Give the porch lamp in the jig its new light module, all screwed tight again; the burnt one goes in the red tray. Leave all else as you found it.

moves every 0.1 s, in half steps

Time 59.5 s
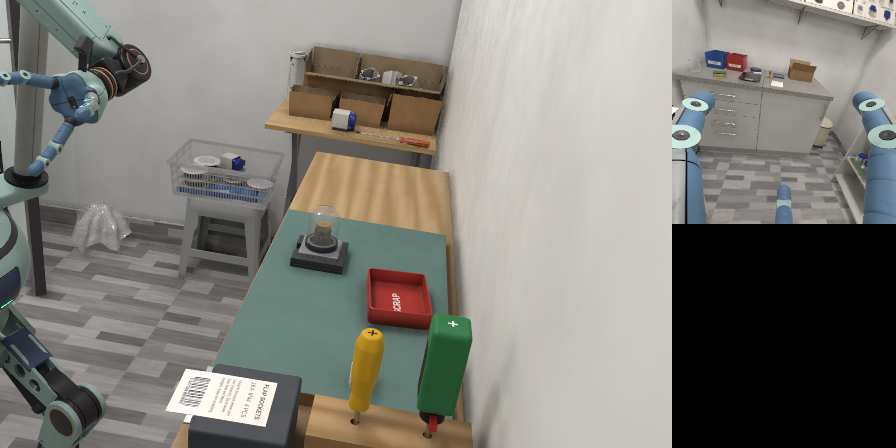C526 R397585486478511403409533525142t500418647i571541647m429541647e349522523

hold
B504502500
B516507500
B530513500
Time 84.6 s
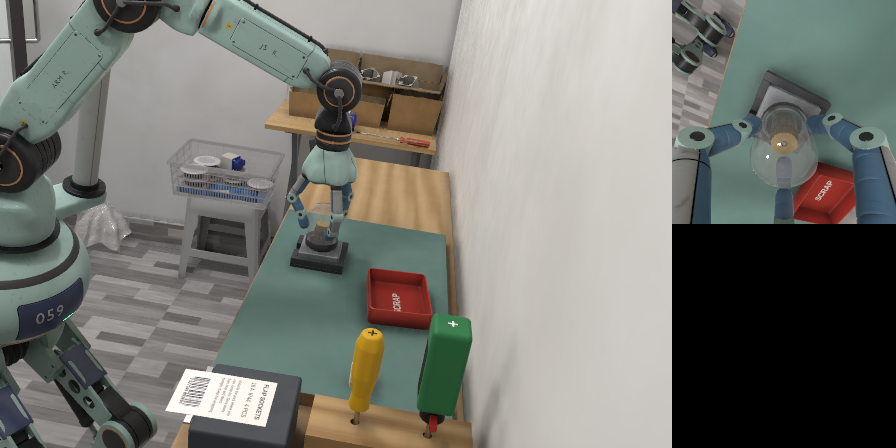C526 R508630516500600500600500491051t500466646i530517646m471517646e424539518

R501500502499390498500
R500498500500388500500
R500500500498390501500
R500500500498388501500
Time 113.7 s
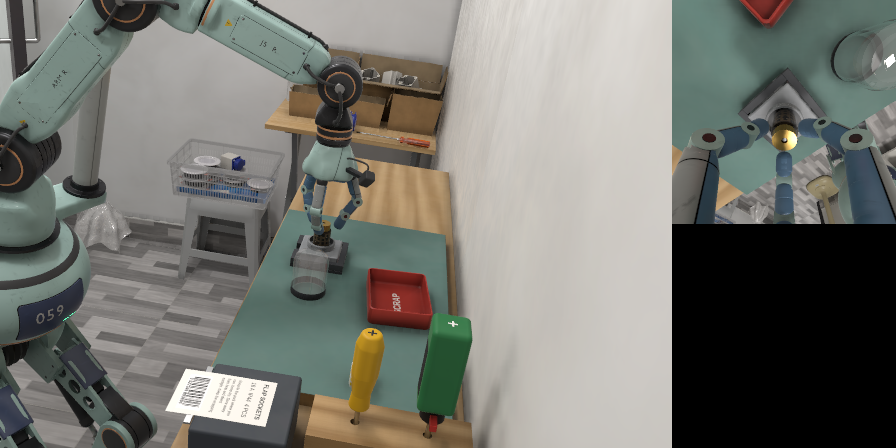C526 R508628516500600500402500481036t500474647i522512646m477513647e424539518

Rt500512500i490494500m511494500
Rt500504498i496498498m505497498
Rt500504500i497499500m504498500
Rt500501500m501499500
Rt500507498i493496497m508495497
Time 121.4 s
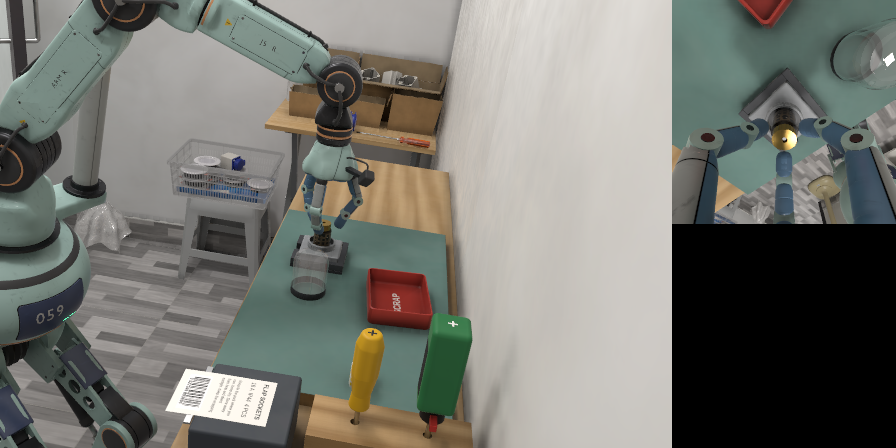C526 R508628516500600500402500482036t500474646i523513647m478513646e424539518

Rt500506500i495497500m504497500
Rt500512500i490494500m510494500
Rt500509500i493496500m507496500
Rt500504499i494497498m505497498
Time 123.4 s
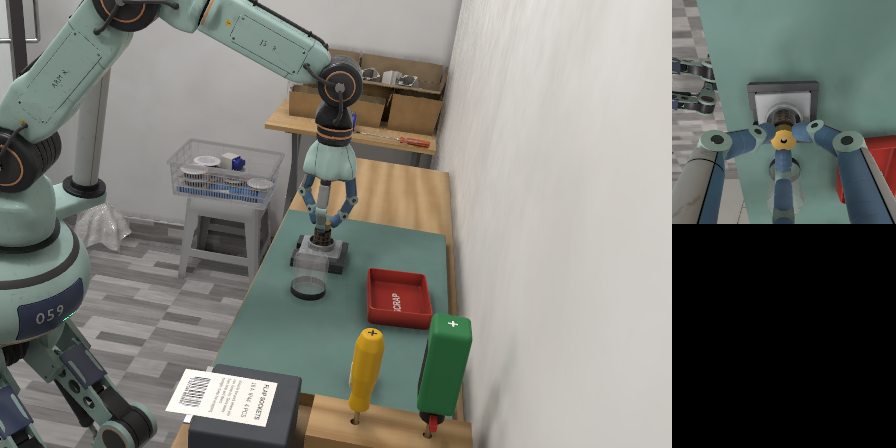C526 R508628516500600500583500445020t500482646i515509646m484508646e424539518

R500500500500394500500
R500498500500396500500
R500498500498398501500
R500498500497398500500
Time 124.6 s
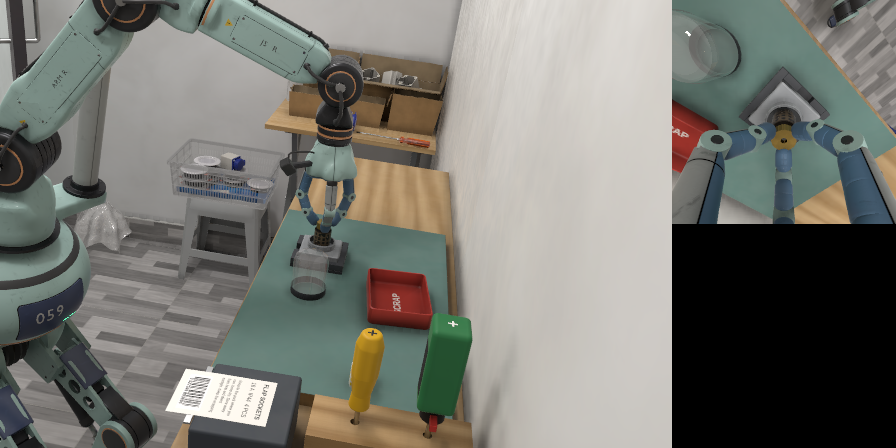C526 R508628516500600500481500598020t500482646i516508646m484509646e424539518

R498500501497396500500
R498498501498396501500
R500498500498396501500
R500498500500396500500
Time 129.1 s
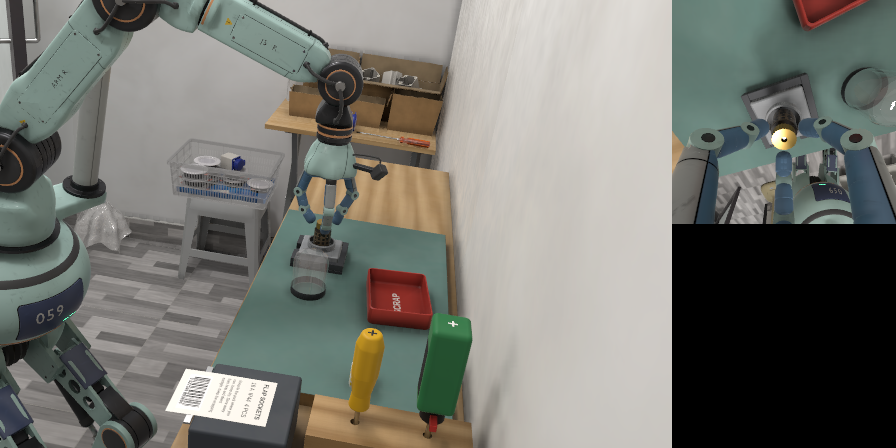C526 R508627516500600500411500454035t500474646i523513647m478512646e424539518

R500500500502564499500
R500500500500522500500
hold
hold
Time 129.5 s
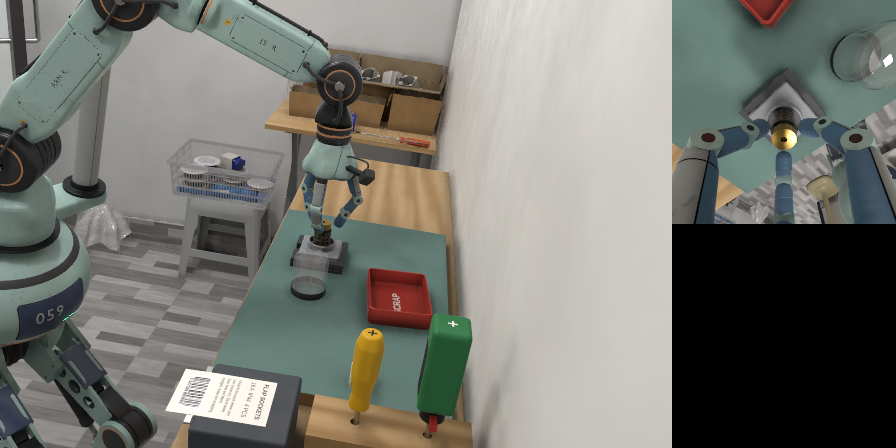C526 R508627516500600500402500481035t500474646i523513647m478512646e423539518

hold
hold
hold
R500502500
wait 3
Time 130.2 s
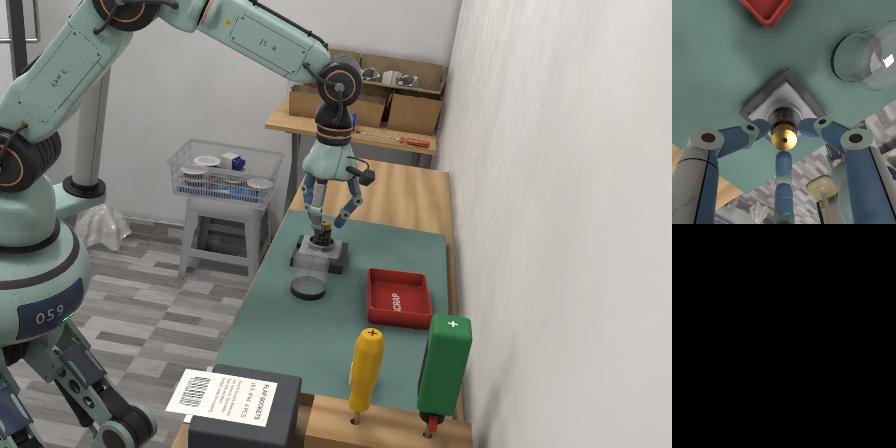C526 R508627516500600500402500481035t500474646i523513647m478512646e424539518

Rt500511500i490494500m510495500
Rt500512500
Rt500502500i497499499m502499500
Rt500504497i492496495m506496496
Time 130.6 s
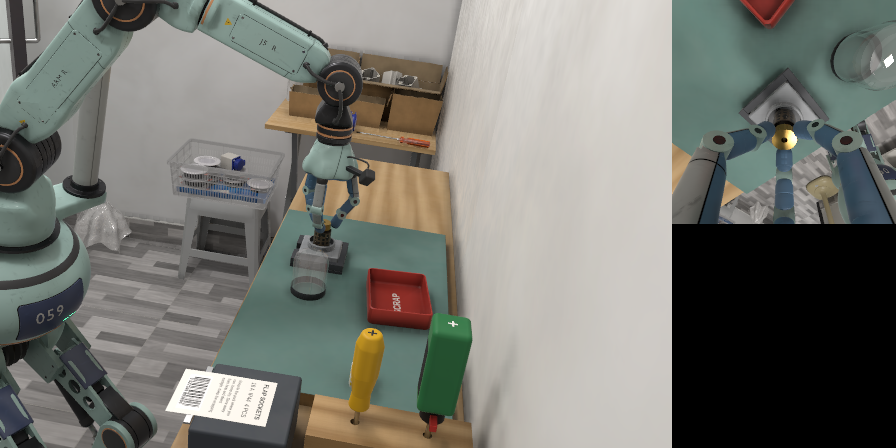C526 R508627516500600500402500481024t500480647i517510647m483510647e424539518

Rt500510495i486492492m512492493
Rt500513494i484491491m515491491
R500498500500476500500
R500498500500434500500
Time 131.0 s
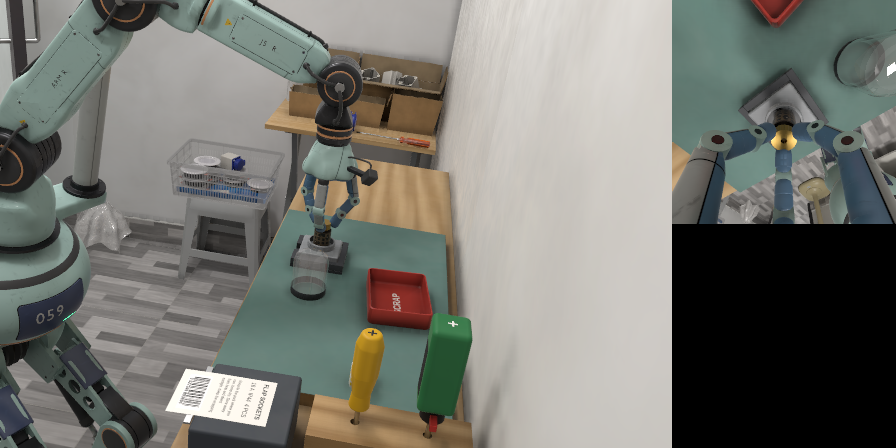C526 R508628516500600500406500467020t500482646i515509646m484508646e424539518

R500498500500404500500i486491492
R500498500498394501500
R500498500498394501500
R500498500500394500500
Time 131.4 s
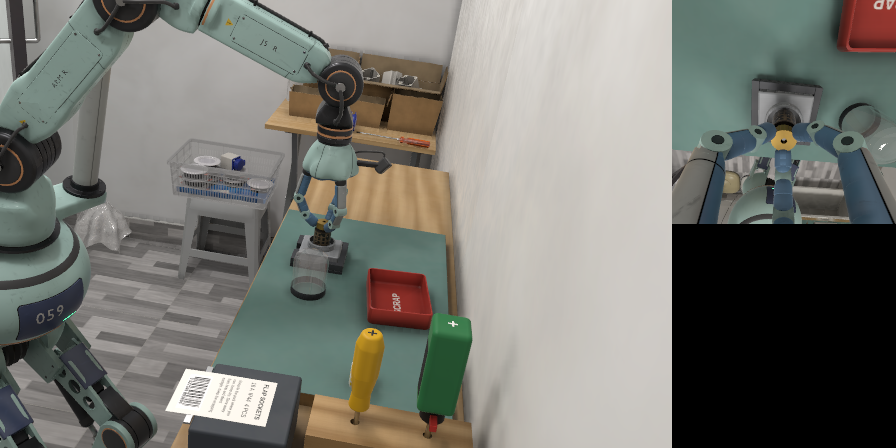C526 R508628516500600500456500410020t500482646i515509646m484508646e424539518

R500498500500392500500
R500498500500392500500i487490492m515494492
R500500500498392501500
R500500500498394501500
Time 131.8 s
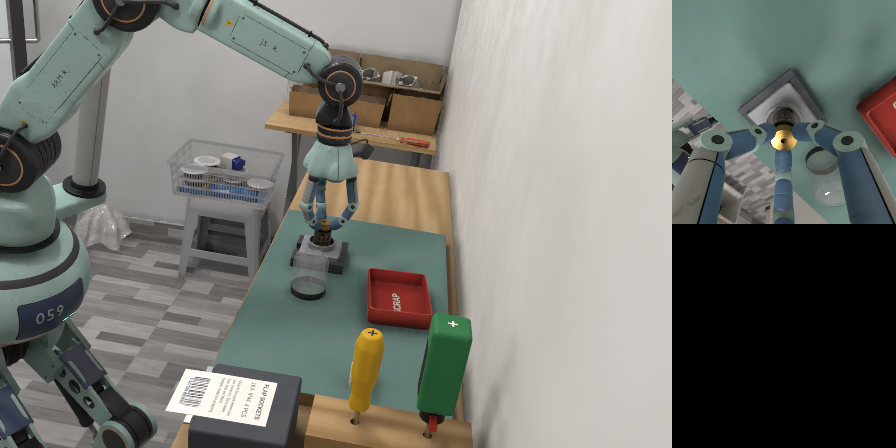C526 R508628516500600500536500407020t500482646i515509646m484509646e424539518

R500498500500394500500
R500498500500392500500
R500498500500392500500
R500498500498394501500
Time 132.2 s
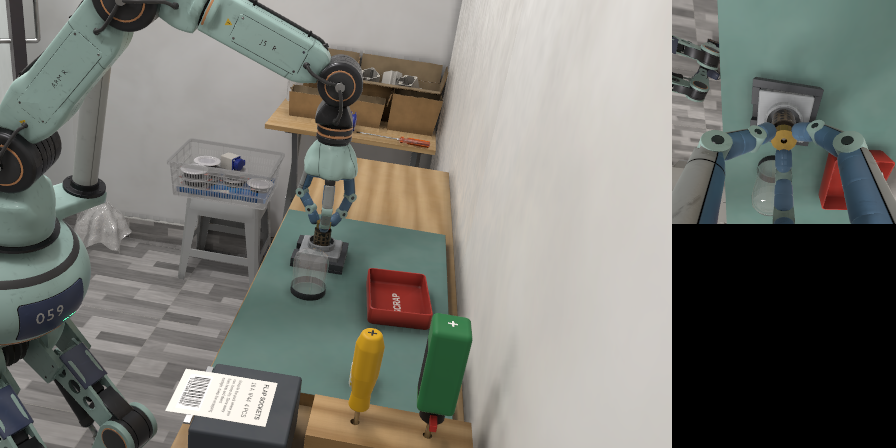C526 R508627516500600500592500461020t500482646i515509646m484509646e424539518

R500498500498392501500
R500500500500392500500
R500500500500394500500i487490493
R500498500500394500500
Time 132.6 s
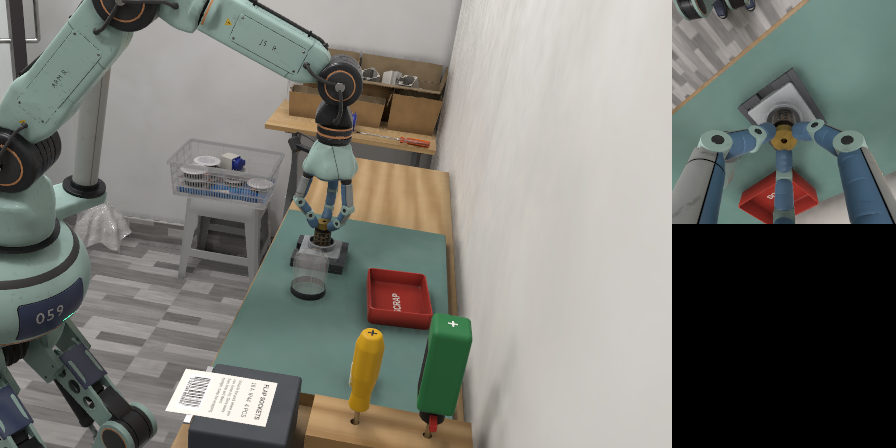C526 R508627516500600500592500539020t500482646i516508646m485509645e424539518

R500500500498392501500
R500500500497392500500
R498500501500392500500
R498498501500394500500i485491492m513492493
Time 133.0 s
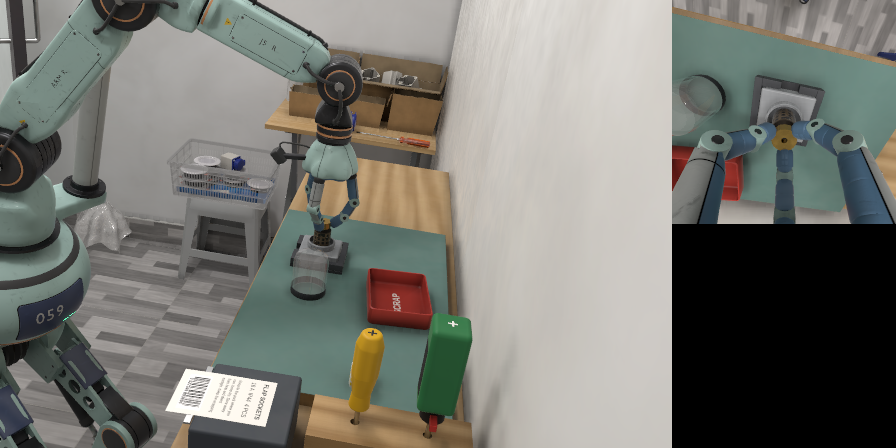C526 R507627516500600500534500594020t500482646i517508646m485510645e423539518

R500500500498394501500
R500500500498394501500
R500496500500416500500
R500486500500458500500
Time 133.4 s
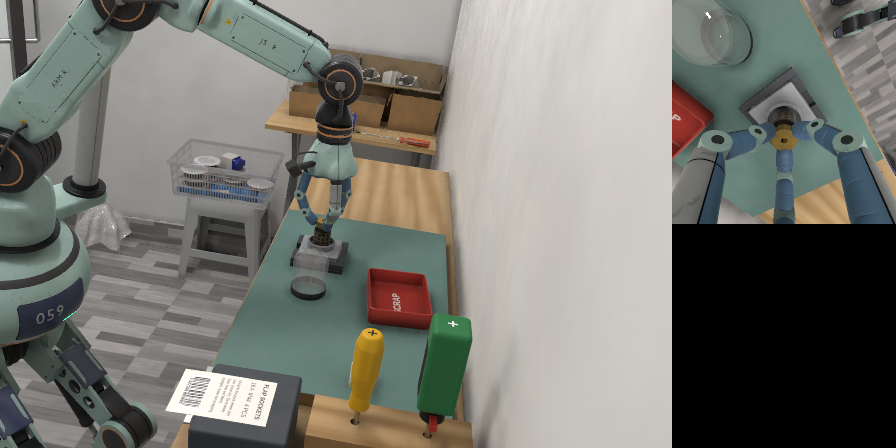C526 R508627516500600500469500595020t500482646i516508646m485509645e423539518

R500484500
hold
Rm512491493
hold
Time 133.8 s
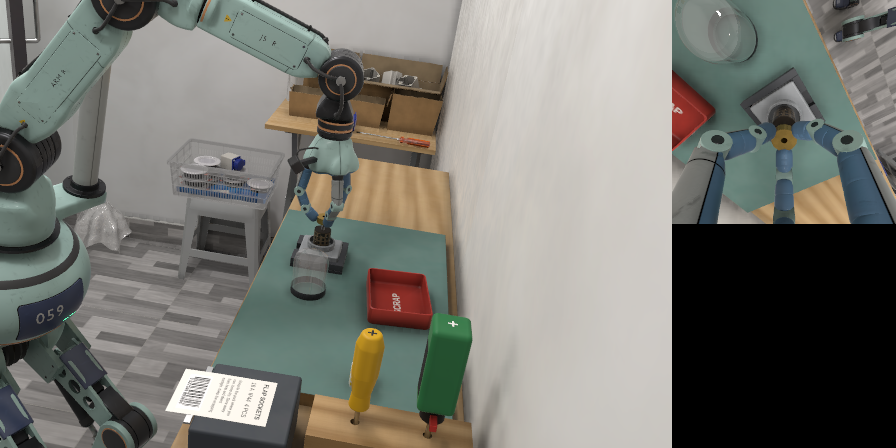C526 R508625516500600500468500595020t500482646i516508646m485509645e423539518

hold
R500492500
R500486503500502500500
R501492527500508500500
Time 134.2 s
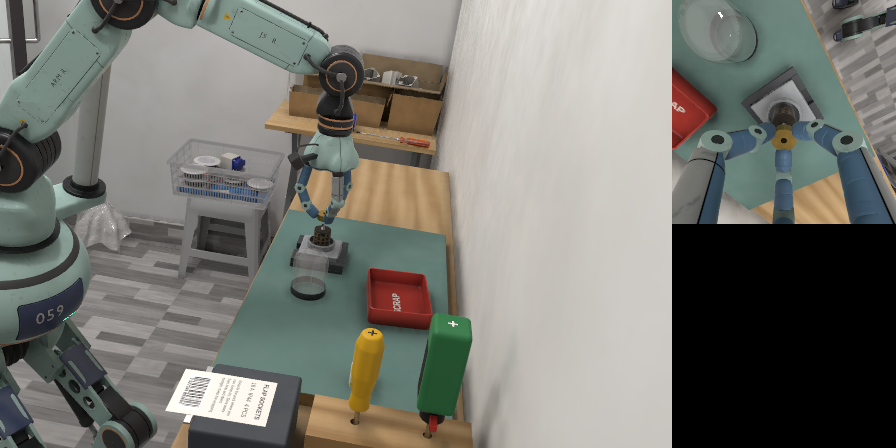C526 R508623516500600500469500595020t500482646i516508646m484508645e423538518

R501506556500514500500
R503524577500516500500
R504538584500514500500
R504546584502514499500
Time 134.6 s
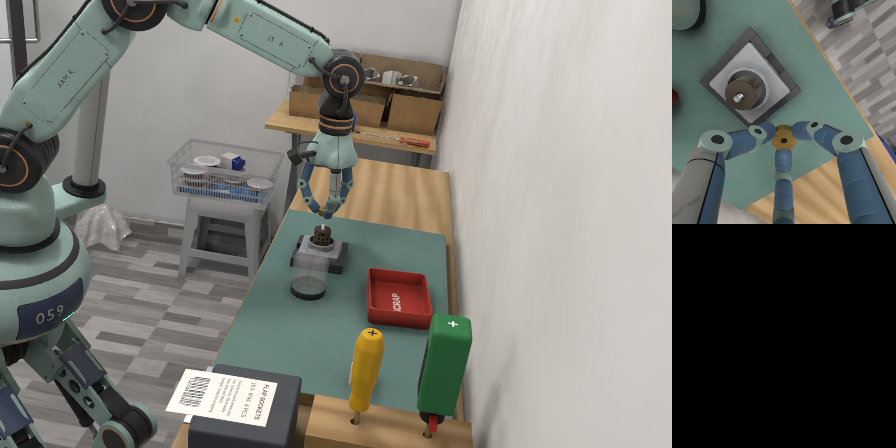C526 R508629533500600500480500598020t500482646i516508646m484508645e425539523

R504546582502516499500
R503546567502518499500
R503546549500520500500
R503538526500514500500
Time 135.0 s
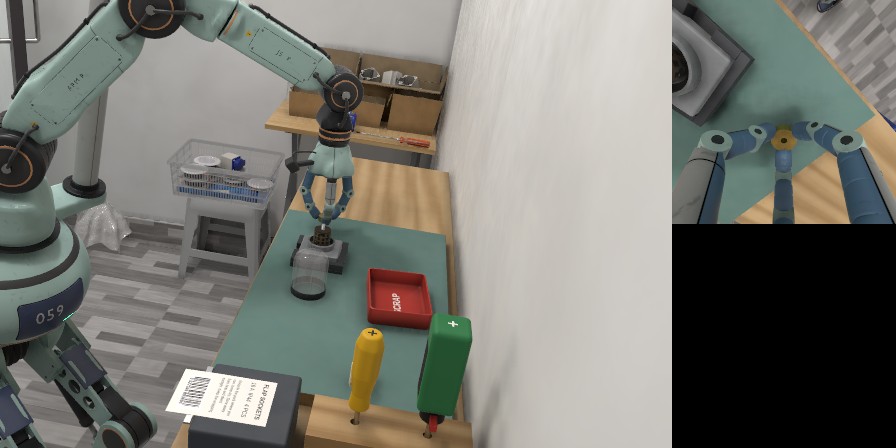C526 R509639546500600499493501600020t500482646i516508646m484508645e429542529

R501528507
R500520500
R500512500
R500506500t500512494i486491492m513493494
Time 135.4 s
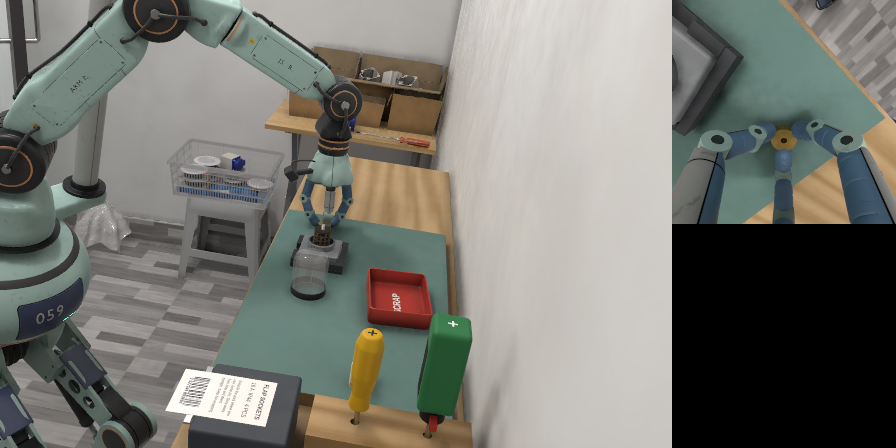C526 R509643547500600500494500600020t500482646i516508646m484508645e431544529

hold
hold
Rt500509495i490493494m510494495
Rt500503499i496497499m503498499
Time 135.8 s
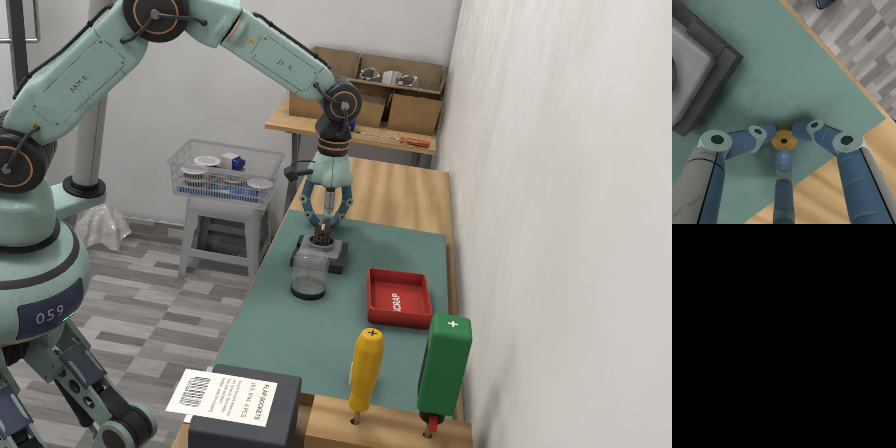C526 R509643547500600500494500600020t500482646i516509646m484509646e431544529

R500498500t500499500i501500500m499500500
R500492500t500497500i503501500m497502500
R500476500t500495500i504502500m496502500
R499464498502502499500t500483500i515509500m485509500
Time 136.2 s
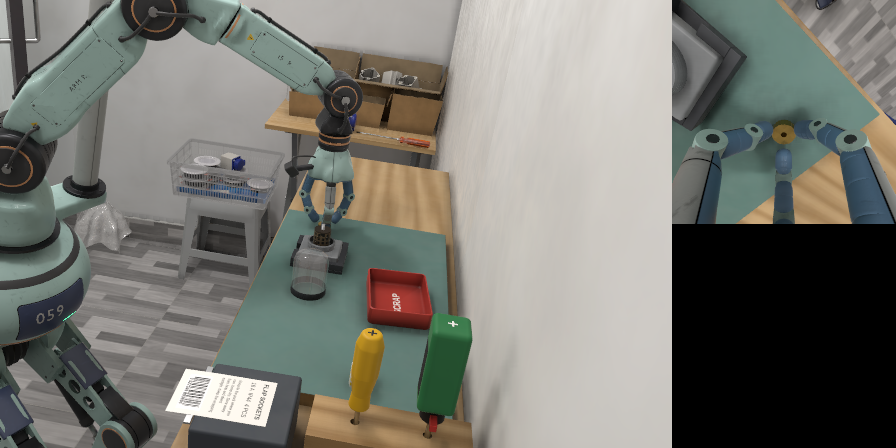C526 R509640546500600500494500600029t500477646i520510646m480511646e430543529

R497470497503514495500t500473500i524514500m477514500
R498480494505528491500t500472500i525515500m475515500
R495486491507534489500i517511500
R494488489507534489500m491505500
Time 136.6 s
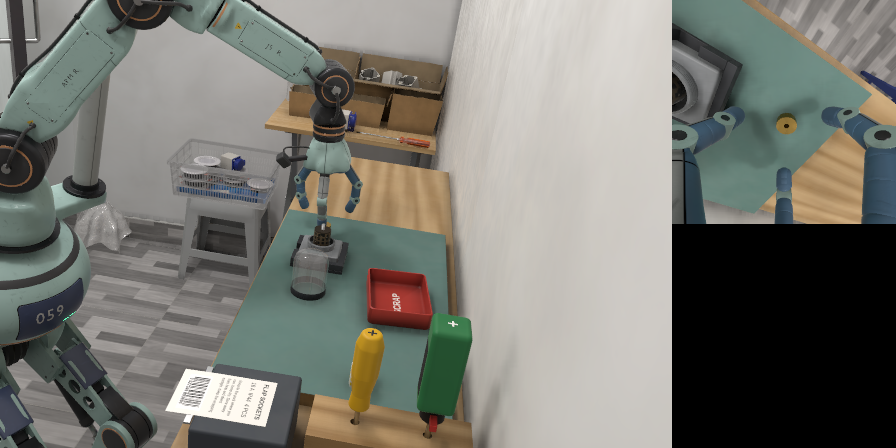C526 R508635545507600503515496599089t500447646i545526647m455526646e425539527

R496490488507534489500t500497500
R496490488507534489500
R494490487508534488500
R493490485508534488500
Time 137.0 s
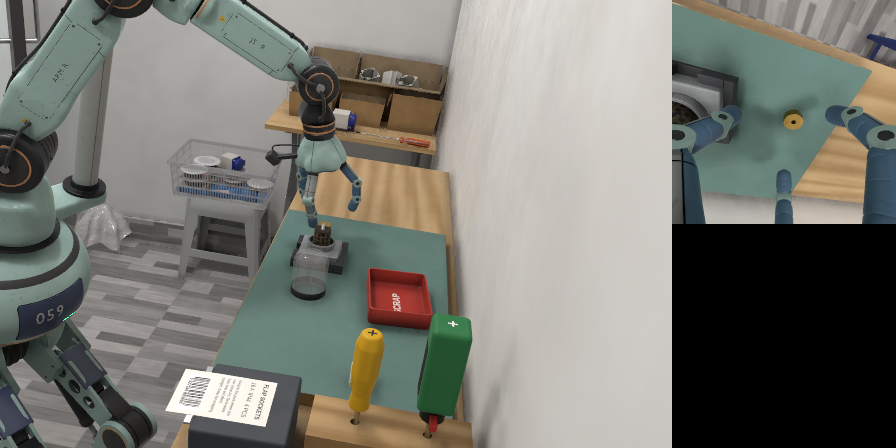C526 R507633542517598506539488591093t500445646i547527647m453527647e419535525

R495490484510536490500
R495492484510534490500
R493492485510534490500
R493490485511534491500
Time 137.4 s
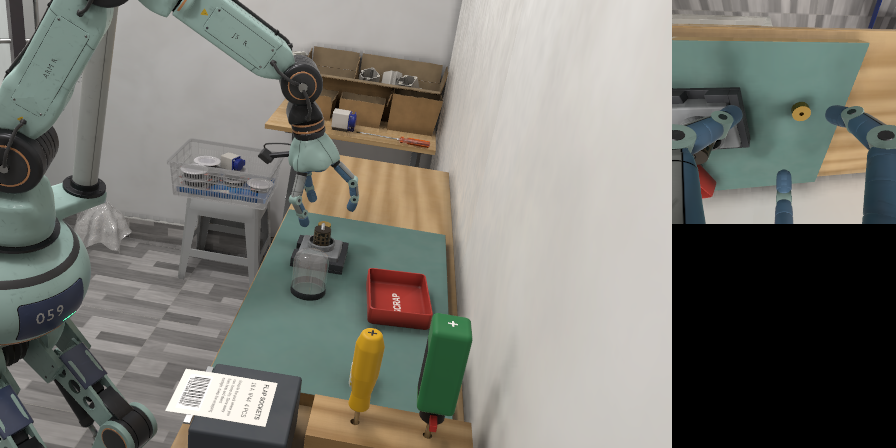C526 R506631539526596507560478577093t500445646i547527647m453527647e413532523

R493492485511534491500
R493494485512534490500
R494492487512532490500
R496492485512532490500
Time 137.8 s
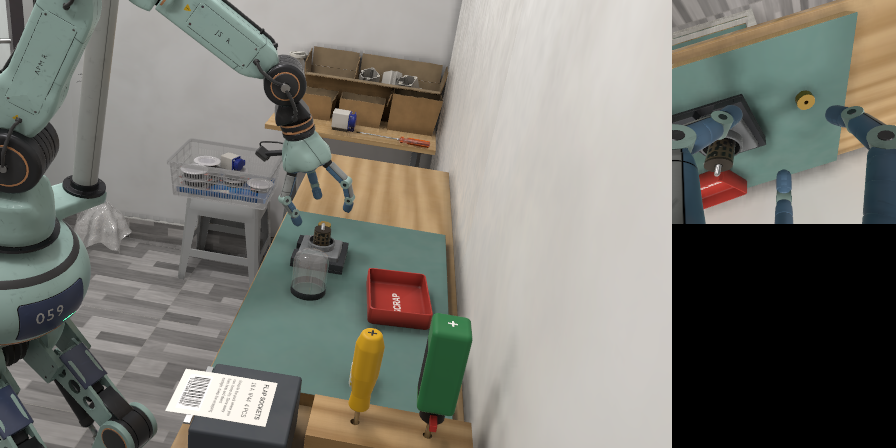C526 R505629536535593508575467557093t500445646i547528647m453527647e407529521

R495494484514532492500
R493494485515534490500
R493492485515532490500
R493492485515532490500
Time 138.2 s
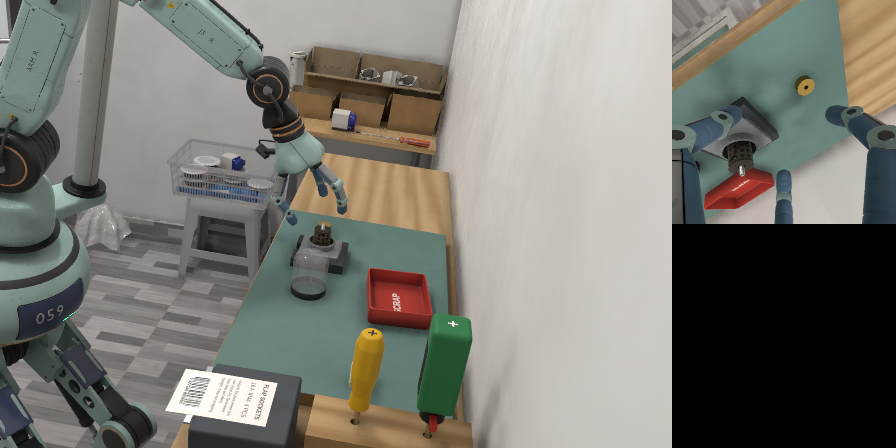C526 R504628532543590508584456533093t500445646i547528647m453527647e402527520

R493494485515532490500
R493494485515532490500
R493494485515532490500
R496492485517532489500
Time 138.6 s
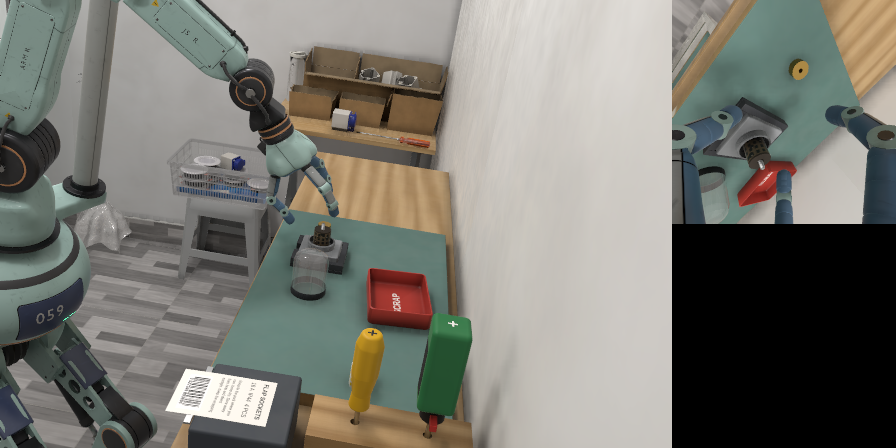C526 R503626529552585507585448506093t500445646i547528647m453527647e397525519

R496494485518530491500
R493494485518528491500
R493492485518528488500
R493494485520530489500
